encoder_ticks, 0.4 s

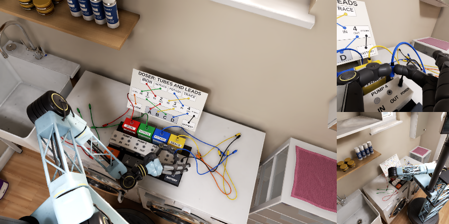R joints -68 88 -26 134 63 -69 137, 566 50 160, 94 -31 -13, -31 -95 3, 2, tips 0 -15 158, 30 95 176, 0 11 161, -30 94 176. Torso joints 763. Base. Camera 169 -161 1401, 39 28 -88, 64 -76 5
1273,3054,1751,3578,2760,1262,3604,2,0,-15,158,30,95,176,0,11,161,-30,94,176,763,0,0,2048

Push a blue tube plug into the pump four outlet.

1345,3154,1796,3497,2758,1092,3615,0,0,0,148,30,96,176,0,-13,144,-30,94,176,764,0,0,2048
